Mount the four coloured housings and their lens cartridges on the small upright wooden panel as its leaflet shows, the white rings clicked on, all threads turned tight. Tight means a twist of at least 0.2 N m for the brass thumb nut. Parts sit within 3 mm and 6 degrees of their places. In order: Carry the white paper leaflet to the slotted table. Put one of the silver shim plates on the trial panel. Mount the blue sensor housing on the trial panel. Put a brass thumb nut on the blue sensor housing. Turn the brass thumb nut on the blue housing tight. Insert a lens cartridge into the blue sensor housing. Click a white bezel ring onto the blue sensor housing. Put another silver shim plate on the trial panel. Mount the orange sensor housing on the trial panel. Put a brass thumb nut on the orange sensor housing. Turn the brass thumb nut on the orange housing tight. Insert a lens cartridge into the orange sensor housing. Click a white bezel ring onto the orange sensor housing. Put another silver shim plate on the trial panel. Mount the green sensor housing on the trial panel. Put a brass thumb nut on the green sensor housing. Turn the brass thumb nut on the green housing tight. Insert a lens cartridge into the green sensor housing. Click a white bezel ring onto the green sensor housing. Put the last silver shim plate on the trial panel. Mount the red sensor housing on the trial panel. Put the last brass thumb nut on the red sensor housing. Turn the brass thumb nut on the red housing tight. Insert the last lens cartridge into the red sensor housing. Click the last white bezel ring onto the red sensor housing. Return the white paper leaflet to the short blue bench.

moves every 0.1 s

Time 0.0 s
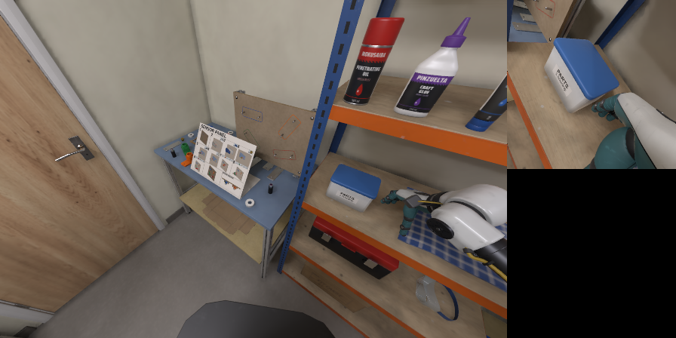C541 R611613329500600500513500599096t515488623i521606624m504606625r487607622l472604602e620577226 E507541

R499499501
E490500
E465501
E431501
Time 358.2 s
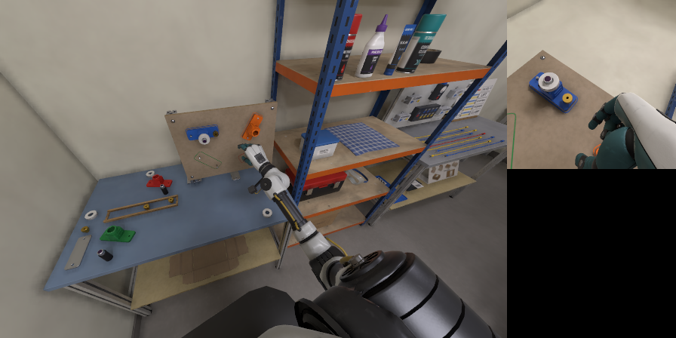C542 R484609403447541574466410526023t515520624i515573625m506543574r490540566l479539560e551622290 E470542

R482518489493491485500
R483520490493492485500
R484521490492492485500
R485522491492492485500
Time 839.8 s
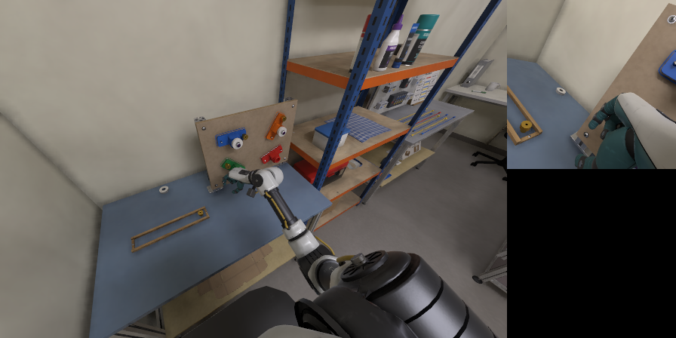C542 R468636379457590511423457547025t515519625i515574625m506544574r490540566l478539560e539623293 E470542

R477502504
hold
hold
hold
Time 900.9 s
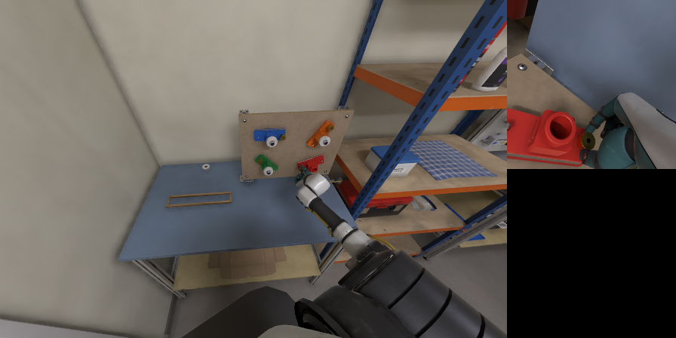C542 R561644414491501600504600500011t513528625i517563625m507545575r491541566l479539559e577611288 E470542

Rt504499500i498501500
Rt502496500i499505500
Rt501496500
Rt496498500i504503500
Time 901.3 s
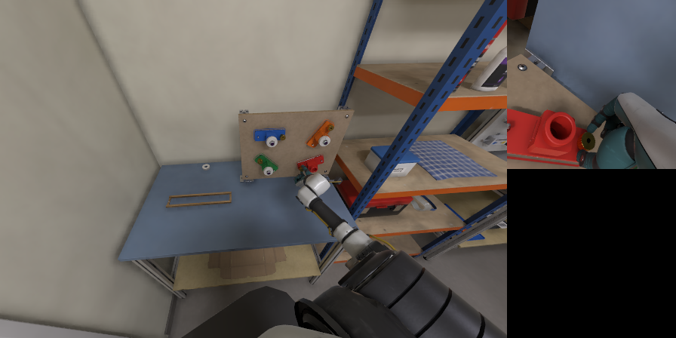C542 R561644414491500600504600500016t515525625i515567625m507545575r491541566l479539559e577611289 E470542

Rt490501500i510499500
Rt486505500i514495500
Rt488507500i512493500
Rt494508500i505493500
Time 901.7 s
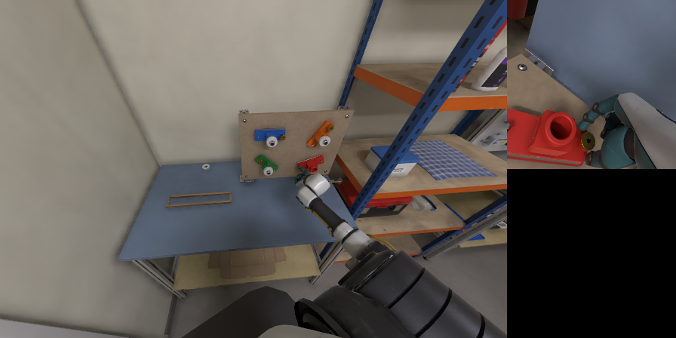C542 R561644414491500600504600500009t500529625i531562626m507545575r491541566l479539559e577611288 E470542

Rt502509499i499493499
Rt506509499i495492498
Rt507505500i495494499
Rt507504500
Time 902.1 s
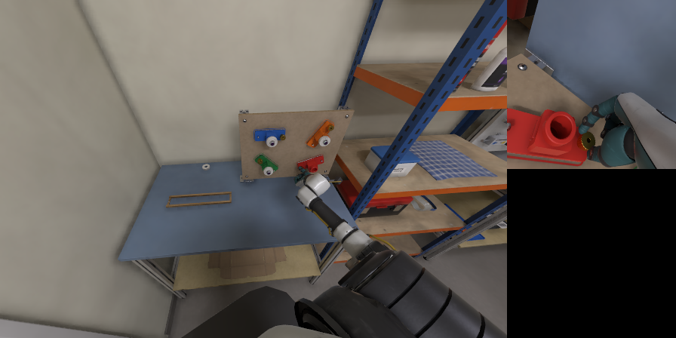C542 R562644414491500600504600500002t502534625i528557625m507545575r491541566l479539559e577611289 E470542

Rt507503500i496497499
Rt508503499i495497498
Rt509503499i494497498
Rt510504499i494497498
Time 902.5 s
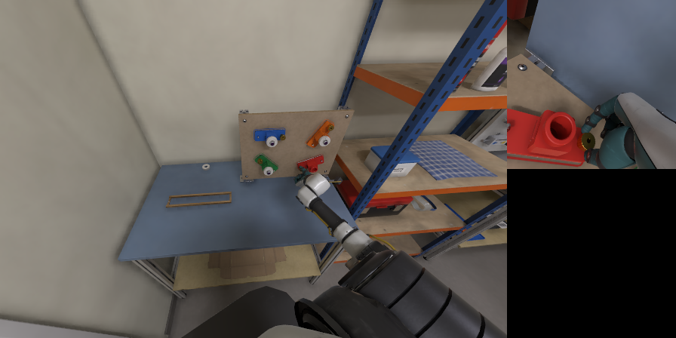C542 R562644414491501600504600500007t506530625i523561626m507545575r491541566l479539559e577611288 E470542

Rt510505499i494496498
Rt510506498i495495498
Ri496494498
Rt504500500i497501500
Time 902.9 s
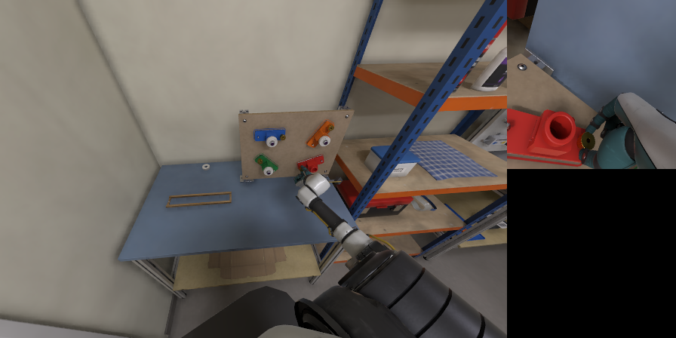C542 R561644414491501600504600500011t513528625i516563625m507545575r491541566l479539559e577611288 E470542

Rt503497500i499503500
Rt502496500i500505500
Rt499497500i502504500
Rt492499500i507501500
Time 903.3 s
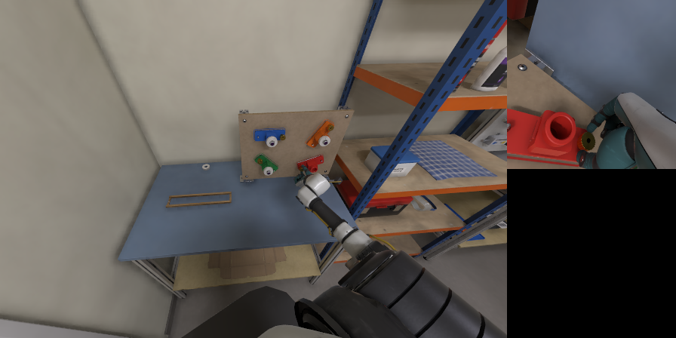C542 R561644414491500600504600500017t514524625i517568626m507545575r491541566l479539559e577611289 E470542

Rt486504500i512497500
Rt486507500i513493500
Rt492508500i508493500
Rt499508499i501492499
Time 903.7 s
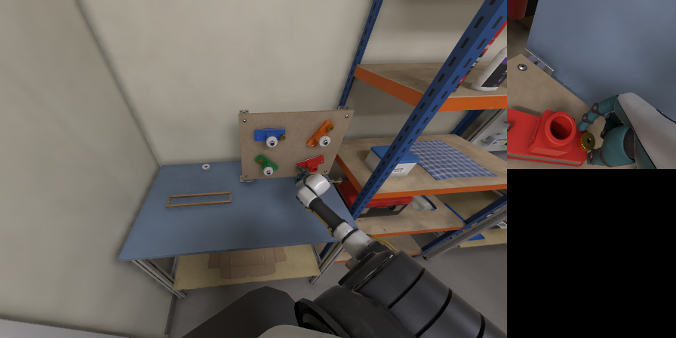C542 R561644414491500600504600500007t499531625i531561626m507545575r491541566l479539559e577611289 E470542

Rt505509499i496492498
Rt506508499i495492498
R499499500t507504500i497496499
Rt507503500i496496499
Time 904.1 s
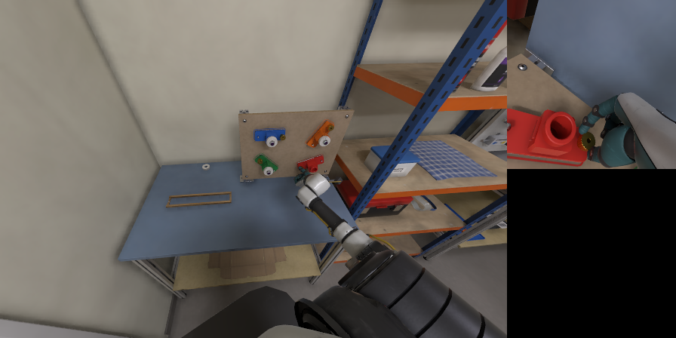C542 R561644414491500600504600500002t501534625i528557625m507545575r491541566l479539559e577611289 E470542

Rt508503500i496497499
Rt509503500i495497499
Rt510504499i494497498
Rt510504499i494497498
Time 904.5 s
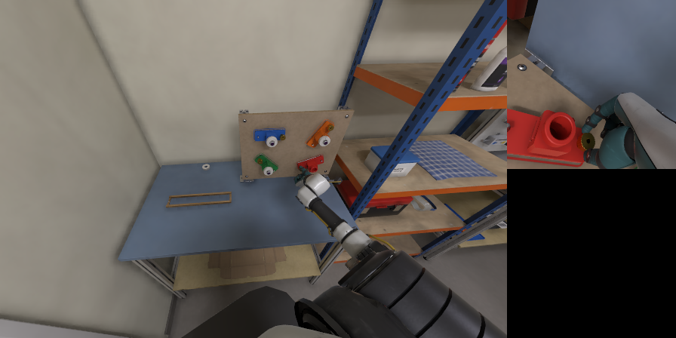C542 R561644414491500600504600500008t507530625i522561626m507545575r491541566l479539559e577611289 E470542

Rt510505498i494496498
Rt509506498i495495498
Rt508507498
Rt504499500i498502500
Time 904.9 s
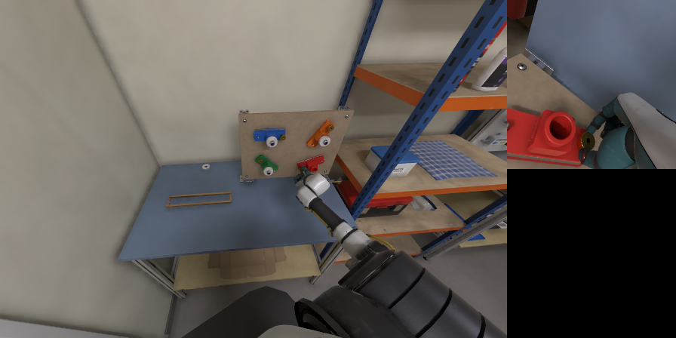C542 R561644414491500600504600500011t514528625i516563625m507545575r491541566l479539559e577611289 E470542

Rt502496500i499505500
Rt500496500i500505500
Rt495498500i506503500
Rt488502500i511499500
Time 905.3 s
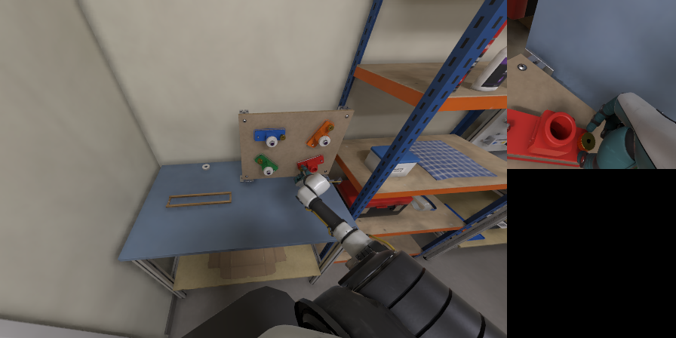C542 R561644414491500600504600500017t512524625i519568625m507545575r491541566l479539559e577611289 E470542

Rt486506500i514494500
Rt489508500i510492500
Rt496508500i504493500
Rt503508500i498493499
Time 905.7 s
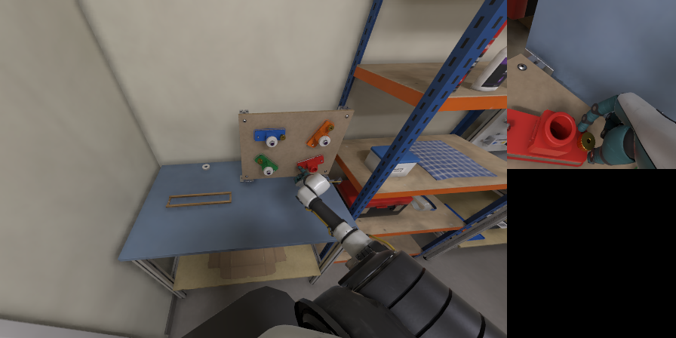C542 R561644414491500600504600500005t499532625i531559625m507545575r491541566l479539559e577611289 E470542

Rt507509499i495492498
Rt507505500
Ri496496499
Rt508503500i496497499
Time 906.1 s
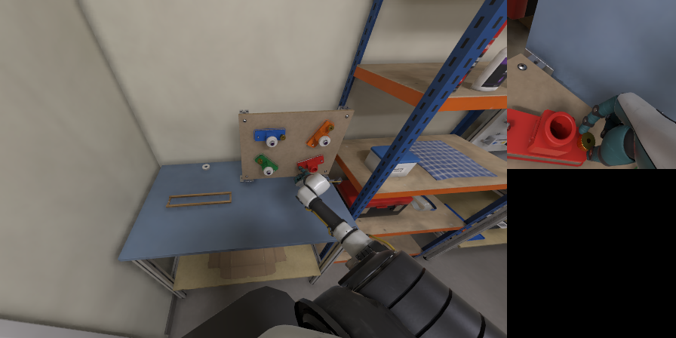C542 R561644414491500600504600500003t502534625i528558625m507545575r491541566l479539559e577611289 E470542

Rt509503499i495497498
Rt510503499i495497498
Rt510504498i494497498
Rt510505499i494496499
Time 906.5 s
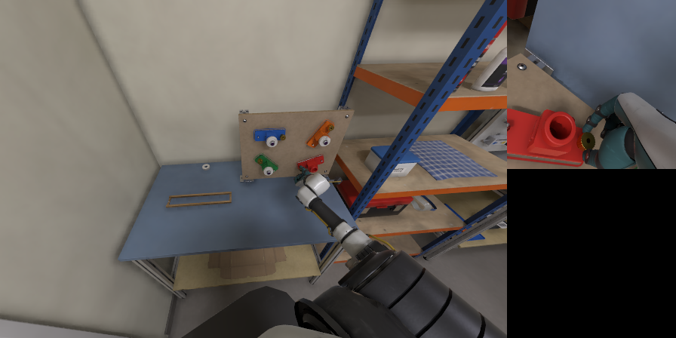C542 R561644414491500600504600500009t508529625i521562625m507545575r491541566l479539559e577611289 E470542

Rt509506499i494495499
Rt508507499
Rt504500500i497501500
Rt503497500i499504500
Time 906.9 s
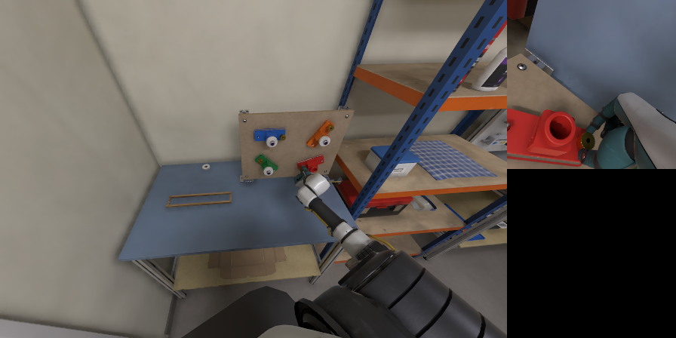C542 R561644414491501600504600500012t514527626i516564626m507545575r491541566l479539559e577611289 E470542

Rt502496499i500505499
Rt498497499i503504499
Rt491500500i509500500
Rt486504500i513496500
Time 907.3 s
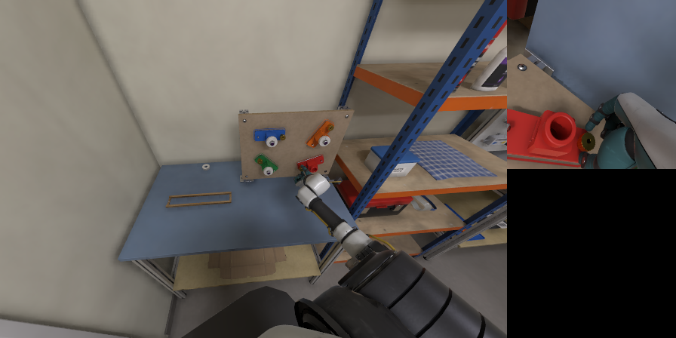C542 R561644414491500600504600500017t512524625i520568625m507545575r491541566l479539559e577611289 E470542

Rt486507500i512493500
Rt493508500i506493500
Rt501508500i500493500
Rt506509500i496492499
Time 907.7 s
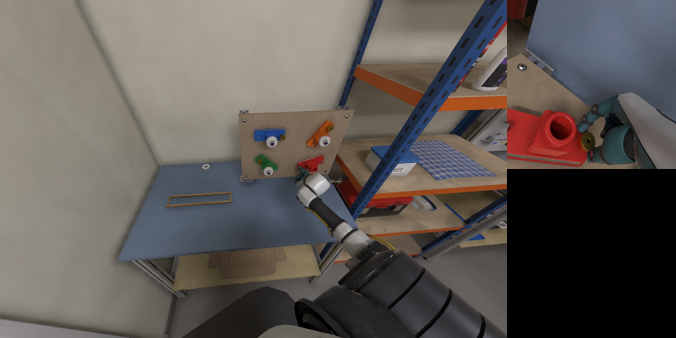C542 R561644414491500600504600500003t500533625i530558626m507545575r491541566l479539559e577611289 E470542

Rt506508499i495492498
Rt506505500i496496499
Rt507504499i496496498
Rt508503499i496497498
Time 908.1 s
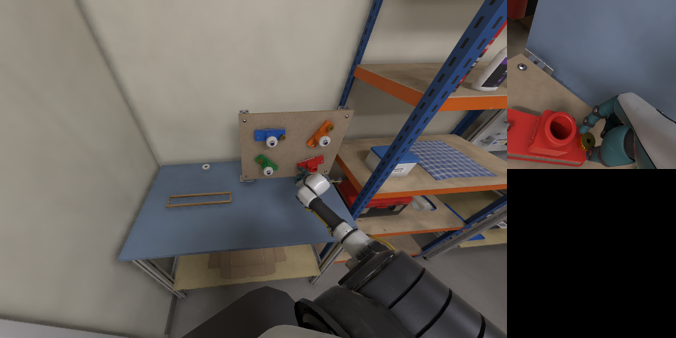C542 R561644414491500600504600500003t502533625i527558626m507545575r491541566l479539559e577611289 E470542

Rt509503499i495497498
Rt510504499i494497498
Rt510505499i493497498
Rt510506499i494496499
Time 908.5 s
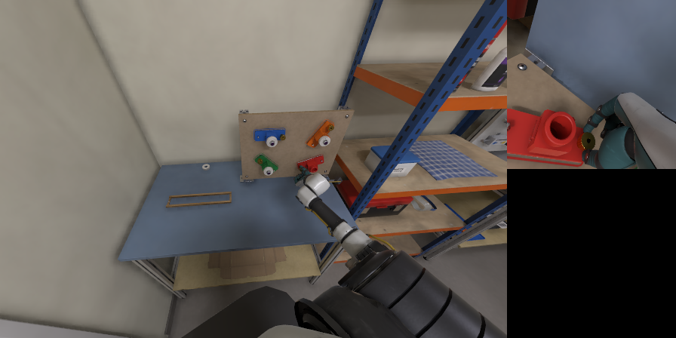C542 R561644414491500600504600500010t509529625i520563625m507545575r491541566l479539559e577611289 E470542

Rt509507498i495494498
Rt507507498
Rt503498500i498502500
Rt502496500i500505500
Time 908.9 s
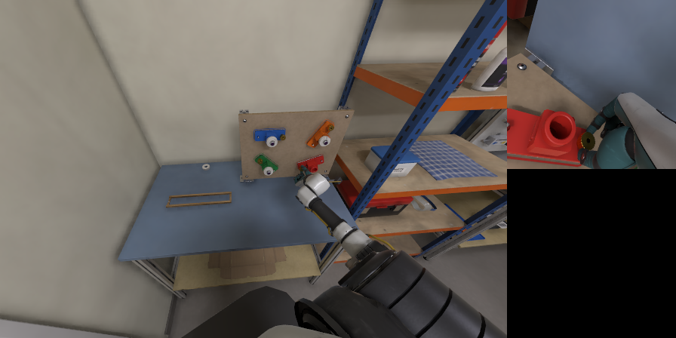C542 R561644414491501600504600500013t514527625i515564626m507545575r491541566l479539559e577611289 E470542

Rt499496500i501505500
Rt494499500i507502500
Rt488503500i512498500
Rt486507500i514494500
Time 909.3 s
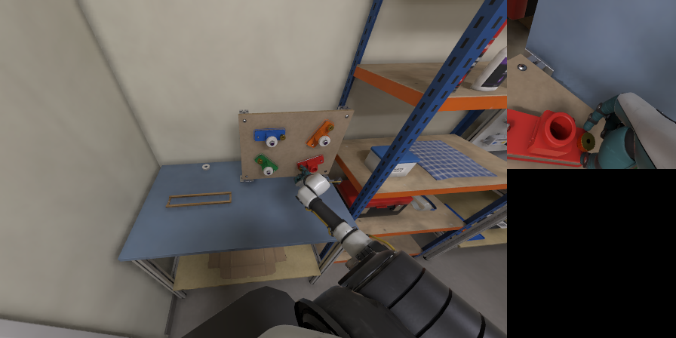C542 R561644414491500600504600500015t506526625i525566626m507545575r491541566l479539559e577611289 E470542

Rt490508500i509493500
Rt497508499i502493499
Rt504509500i496492499
Rt507508499i495492498
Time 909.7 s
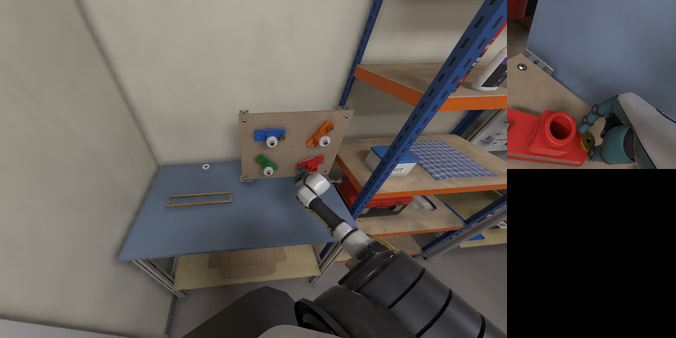C542 R561644414491500600504600500003t500534625i529558625m507545575r491541566l479539559e577611289 E470542

Rt507505500i496495499
Rt507504500
Rt507503500i496496499
Rt509503499i495497498
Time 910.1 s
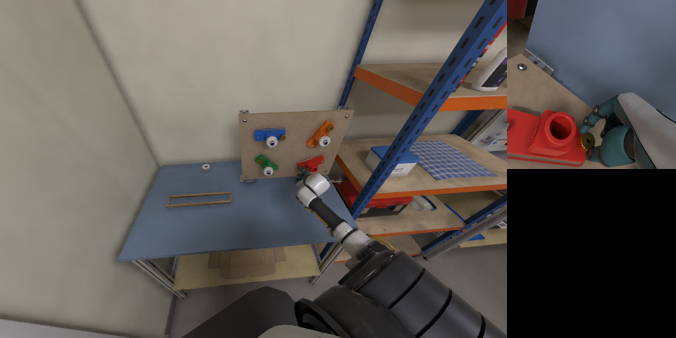C542 R561644414491500600504600500004t503533625i526559626m507545575r491541566l479539559e577611289 E470542

Rt510503499i494497498
Rt511504499i494497498
Rt511505498i494496498
Rt510506498i495495498
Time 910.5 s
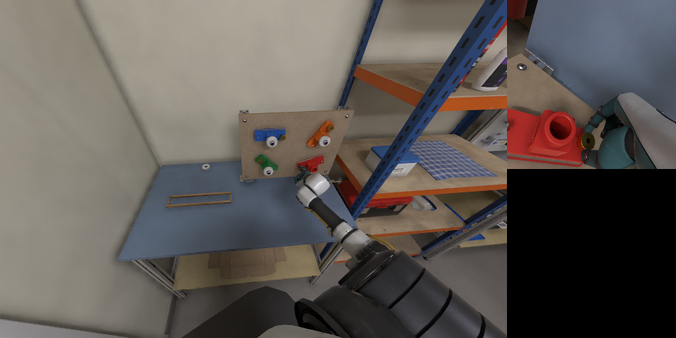C542 R561644414491500600504600500010t511528625i518563625m507545575r491541566l479539559e577611289 E470542

Rt508507498
R500498499t504500500i498501500
Rt502497500i499505500
Rt501496500
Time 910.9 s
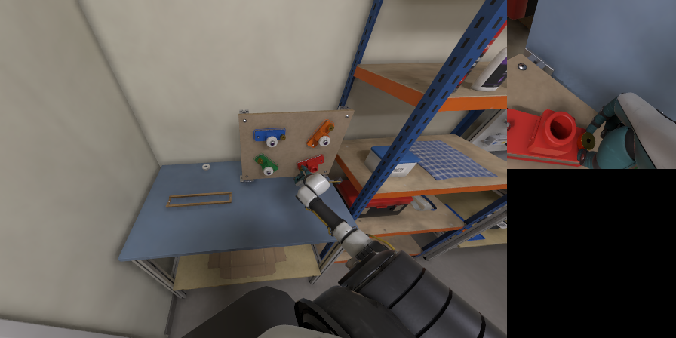C542 R562644414491501600504600500014t515526625i516566625m507545575r491541566l479539559e577611289 E470542

Rt496498500i504503500
Rt490501500i510499500
Rt486505500i514495500
Rt488507500i512493500
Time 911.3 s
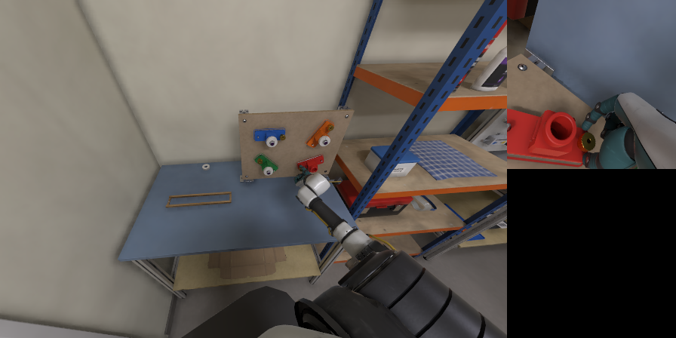C542 R562644414491500600504600500013t503527625i528564626m507545575r491541566l479539559e577611289 E470542

Rt495508500i505493500
Rt502509499i498493499
Rt506509499i495492498
Rt507505500i495494499
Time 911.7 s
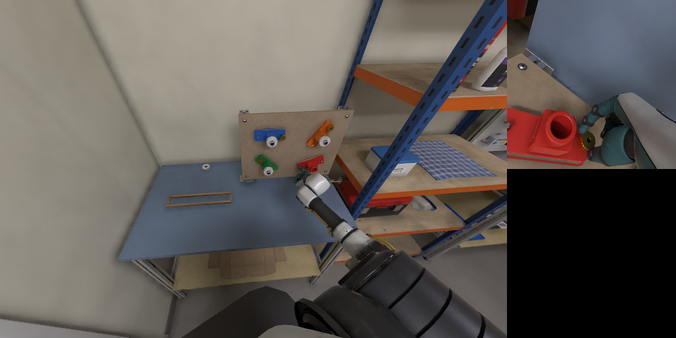C542 R561644414491500600504600500002t501534625i529557625m507545575r491541566l479539559e577611289 E470542

hold
Rt507503500i496496499
Rt508504499i496497498
Rt509503499i495498498
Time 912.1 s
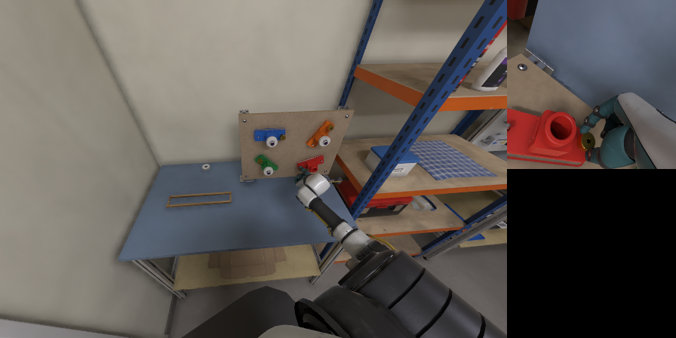C542 R561644414491500600504600500005t504532625i525559626m507545575r491541566l479539559e577611289 E470542

Rt510504499i494497498
Rt511505499i494497499
Rt510506498i494496498
Rt509507498i495495498
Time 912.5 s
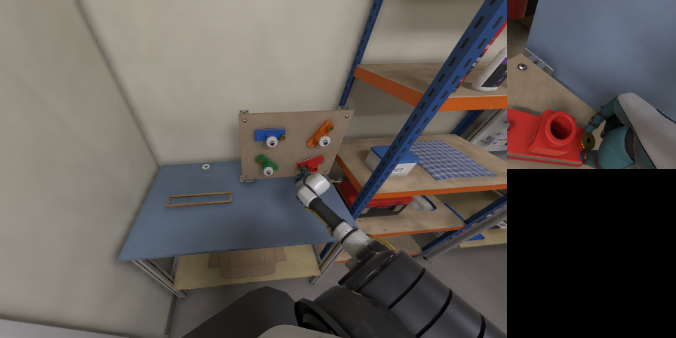C542 R561644414491500600504600500011t512528625i517563626m507545575r491541566l479539559e577611289 E470542

Rt505500500i496501500
Rt503498500i499503500
Rt502496500i500505500
Rt499497500i503504500
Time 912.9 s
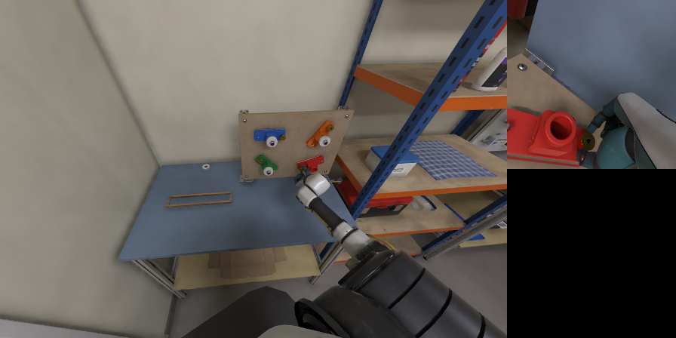C542 R562644414491501600504600500016t515525625i515567626m507545575r491541566l479539559e577611289 E470542

Rt492499500i508501500
Rt486504500i512496500
Rt486507500i513493500
Rt492508500i508493500
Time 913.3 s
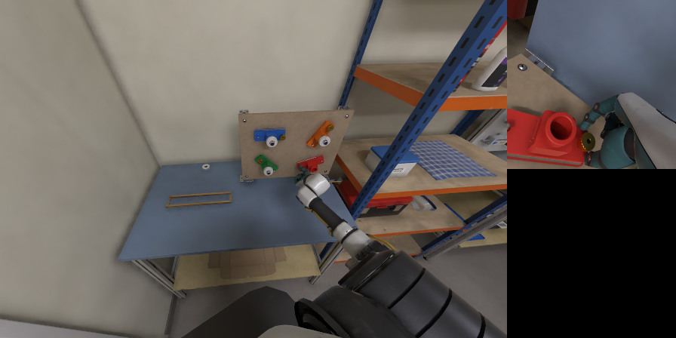C542 R561644414491500600504600500011t500528626i530563626m507545575r491541566l479539559e577611289 E470542

Rt499508499i501493499
Rt505509499i496492498
Rt507508499i495492498
Rt507504500i496495499
